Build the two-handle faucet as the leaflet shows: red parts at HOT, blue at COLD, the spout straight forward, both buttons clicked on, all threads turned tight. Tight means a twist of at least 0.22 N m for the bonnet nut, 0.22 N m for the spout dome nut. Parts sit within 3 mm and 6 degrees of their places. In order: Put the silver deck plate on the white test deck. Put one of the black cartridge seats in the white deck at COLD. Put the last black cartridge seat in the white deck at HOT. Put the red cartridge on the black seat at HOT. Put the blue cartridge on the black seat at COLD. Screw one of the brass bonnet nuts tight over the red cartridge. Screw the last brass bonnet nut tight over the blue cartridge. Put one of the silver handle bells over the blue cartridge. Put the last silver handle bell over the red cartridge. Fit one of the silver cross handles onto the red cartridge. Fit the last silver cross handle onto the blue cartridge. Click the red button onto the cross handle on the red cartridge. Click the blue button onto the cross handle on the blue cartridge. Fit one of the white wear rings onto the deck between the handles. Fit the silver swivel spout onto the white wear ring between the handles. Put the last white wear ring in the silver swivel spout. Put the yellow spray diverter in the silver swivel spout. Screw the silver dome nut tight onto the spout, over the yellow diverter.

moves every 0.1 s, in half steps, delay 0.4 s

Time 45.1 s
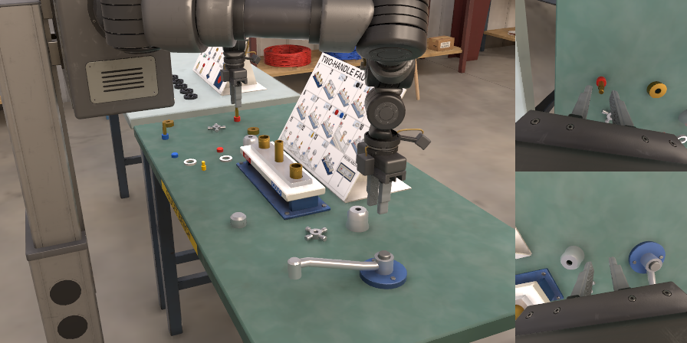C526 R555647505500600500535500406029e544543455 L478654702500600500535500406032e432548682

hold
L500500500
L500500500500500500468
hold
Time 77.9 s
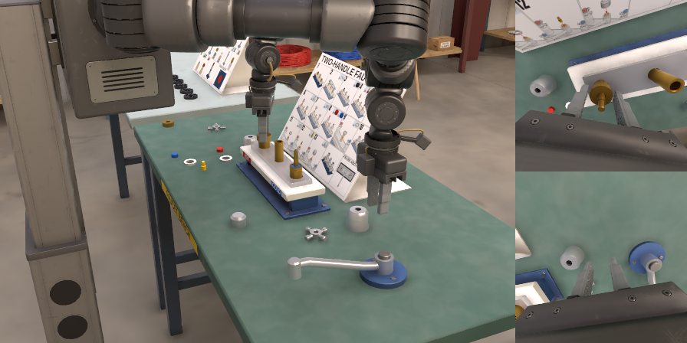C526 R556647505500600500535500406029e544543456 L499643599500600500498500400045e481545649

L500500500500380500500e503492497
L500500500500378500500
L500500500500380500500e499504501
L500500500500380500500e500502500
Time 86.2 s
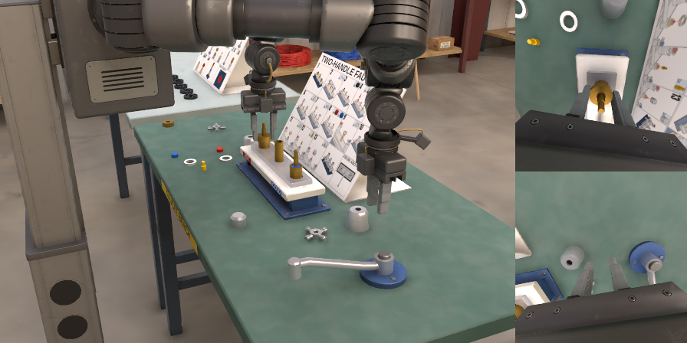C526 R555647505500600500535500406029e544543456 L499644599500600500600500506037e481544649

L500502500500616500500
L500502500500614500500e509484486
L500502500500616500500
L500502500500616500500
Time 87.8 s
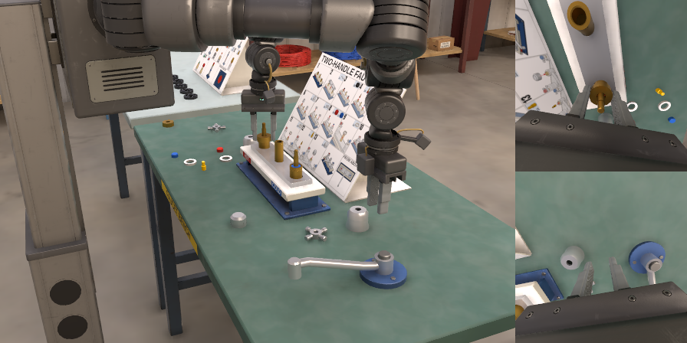C526 R555647505500600500535500406029e544543456 L499644599500600500402500519037e484537645

hold
L500500500500502500510
L500500500500502500508
hold
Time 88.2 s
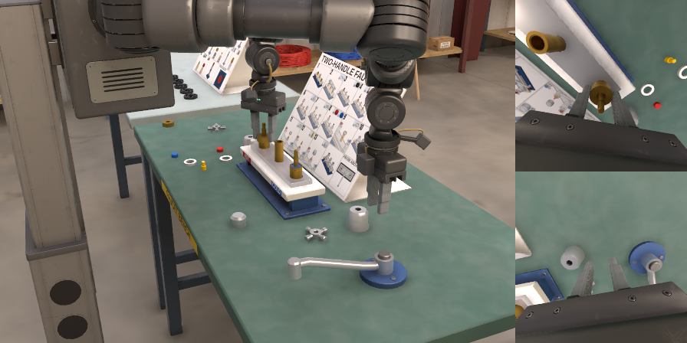C526 R556647505500600500535500406029e544543455 L499644599500600500417500556037e484537645

hold
L499488499
L499468499
L500446500
L500434500
L492434510500490500513
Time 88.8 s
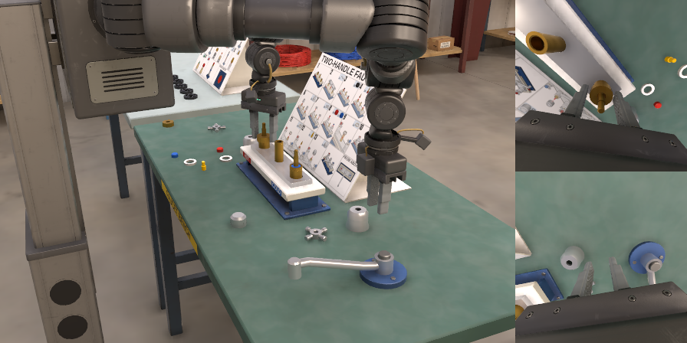C526 R556647505500600500535500406029e544543455 L499644599500600500417500556045e484537645

L480438523500474500500
L461456546500452500500
L440484573500426500500
L425510593499406501500
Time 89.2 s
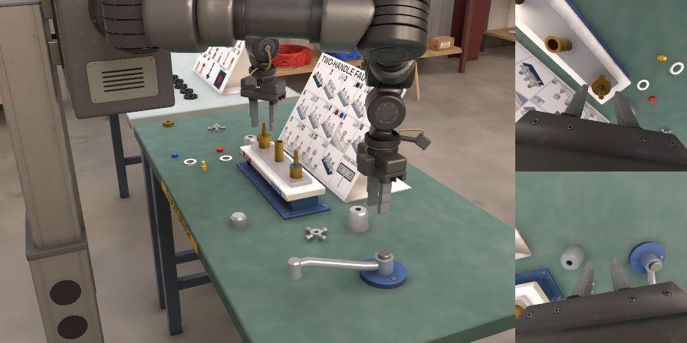C526 R556647505500600500535500406029e544543455 L499634599500600500418500557045e483529646

L422526598499400501500
L420534597500398500500
L422536595500398500500e379550578
L420534594500398500500
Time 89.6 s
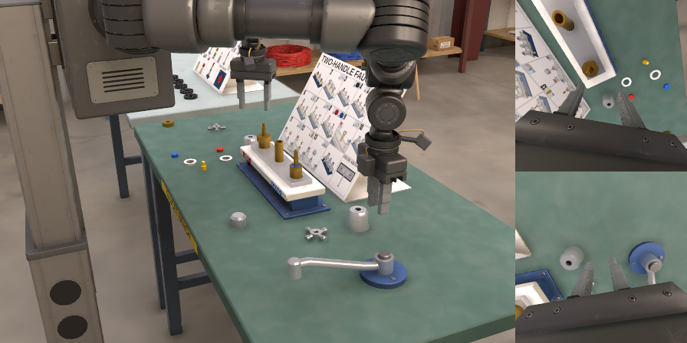C526 R556647505500600500535500406029e544543455 L491625608500600501403500525058e472523656

L420534597501398501500e358550558
L420534597501400501500
L419536598501400501500
L420536597501398499500
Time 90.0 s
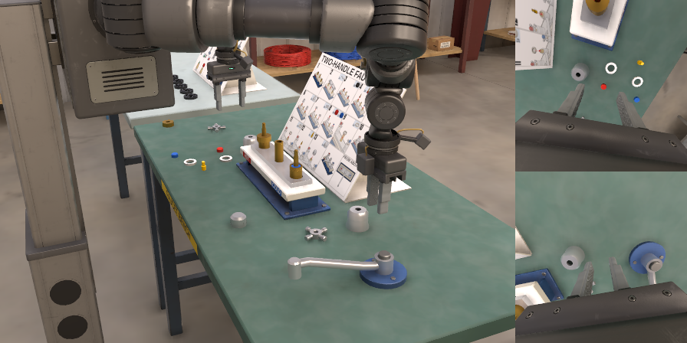C526 R556647505500600500535500406029e544543455 L475631629500600500413500451058e449531675

L422536595501398499500
L420534597501398499500
L420534597500400500500
L422534595500400500500
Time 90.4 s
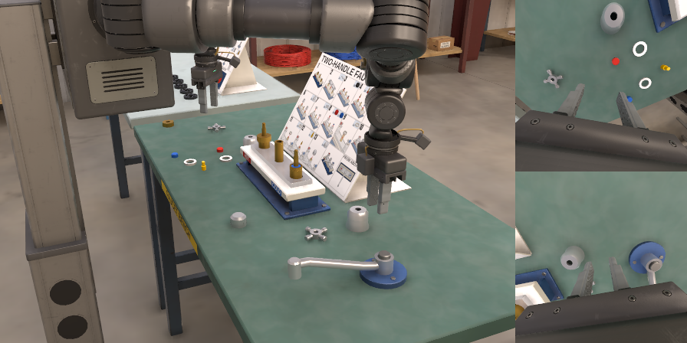C526 R555647505500600500535500406029e544543455 L458639650500600500470500405058e418540685

L420536597501398501500
L423536594501402501500
L429534586501408499500
L446532565501428499500
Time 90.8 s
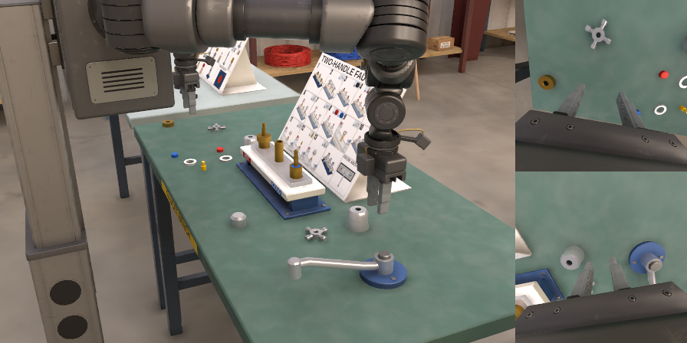C526 R555647505500600500535500406029e544543455 L441646671500600500544499410058e391544685

L467534538503456500500
L489528515501480501500
L498514504
hold
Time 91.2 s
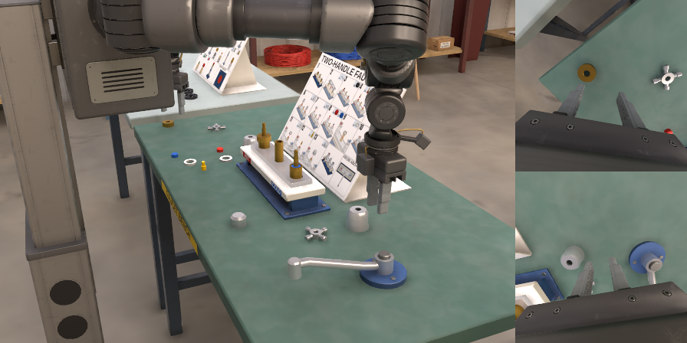C526 R556647505500600500535500406029e544543455 L425654691500600500593500463058e379545682

hold
hold
hold
L501514499
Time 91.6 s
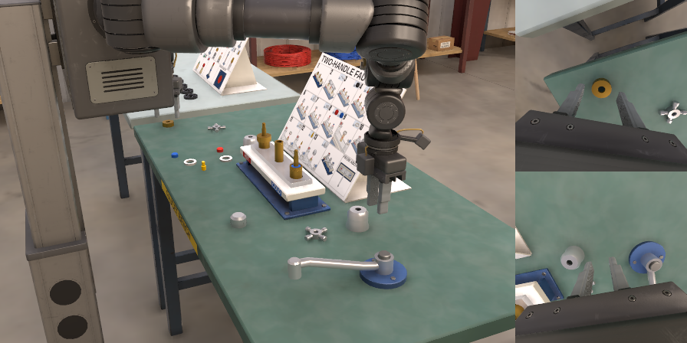C526 R556647505500600500535500406029e544543455 L420660696500600500599500484058e380545682

L502530496
L500532497
L500524500
L500512500
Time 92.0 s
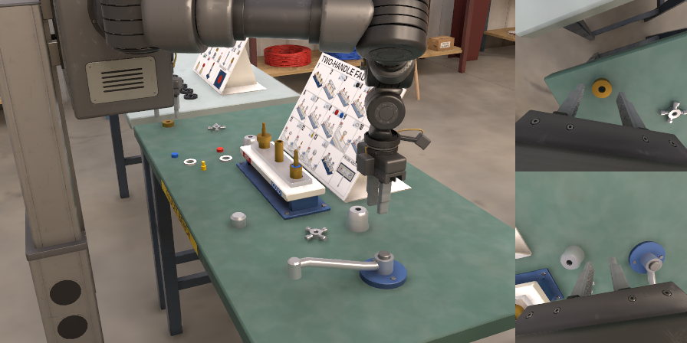C526 R555647505500600500535500406029e544543455 L420660696500600500599500483058e380545682

hold
hold
L500500500501500499460
L500500500501500499460
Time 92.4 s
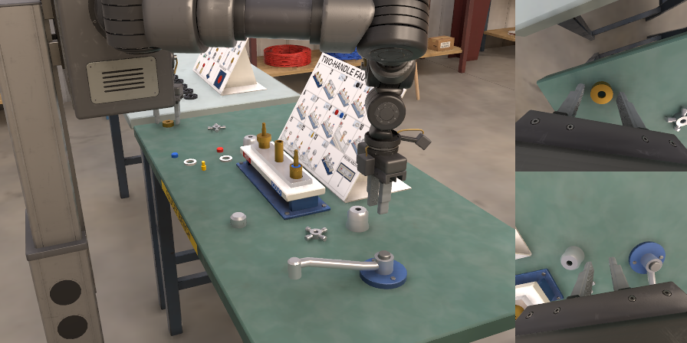C526 R556647505500600500535500406029e544543455 L420665696499600500599501483058e384547683

L500500500500500500460
L500500500
L500500500500500500460
L500500500500500500490
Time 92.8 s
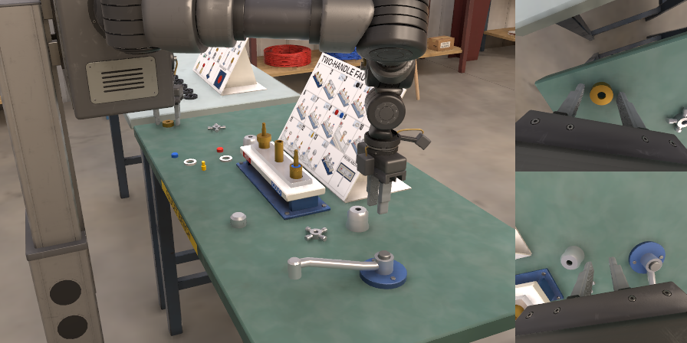C526 R556647505500600500535500406029e544543455 L420666696500600501599500483058e384547683

L500500500500500500490
L500500500500500500490
hold
hold
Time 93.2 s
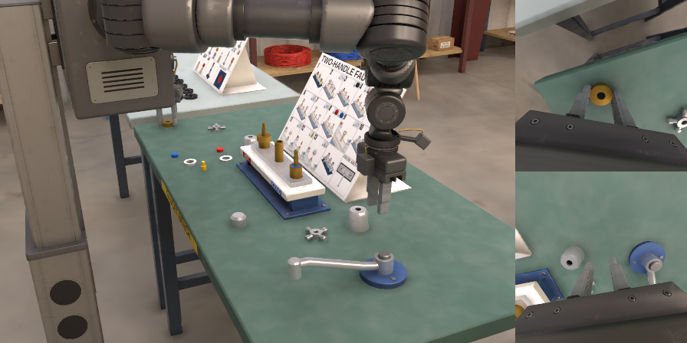C526 R556647505500600500535500406029e544543455 L420666696500600501599500483037e384547683

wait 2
L506480489500496500500
L515460475500492500500
L535450447500484500500
L555446418500476500500
L569450400499470501500
L572458395499468501500
L573464393499468501500
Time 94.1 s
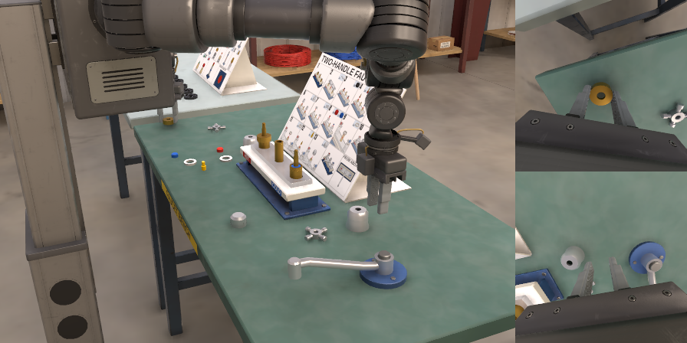C526 R556647505500600500535500406029e544543455 L422662694500600501599500486037e382546683

L573466393500470500500
L573466393499470499500
L572464392497468500500
L570466393499468501500e642498493
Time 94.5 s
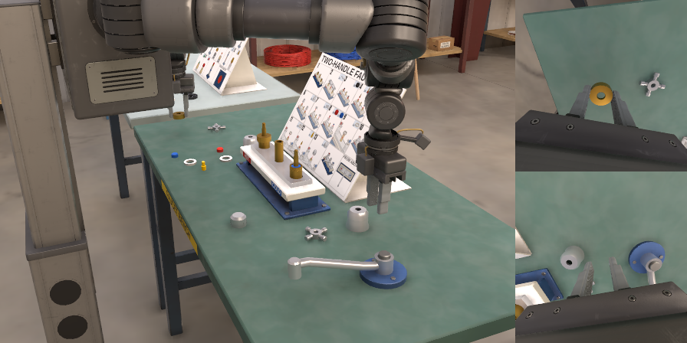C526 R555647505500600500535500406029e544543455 L435652674500600501600500507037e387545684

L572466392499468501500e655490481
L575464392500468500500e662490464
L572466392500468500500e664472451
L571466390499468501500e663460430
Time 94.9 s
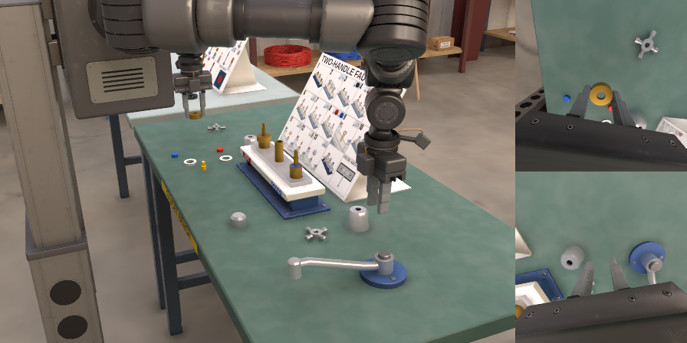C526 R555647505500600500535500406029e544543455 L450644651501600500596499529037e408547686

L570464393499468501500e646460419
L572464392500468500500e636452403
L572466392499468499500e620450397
L572470395500468500500e598464400
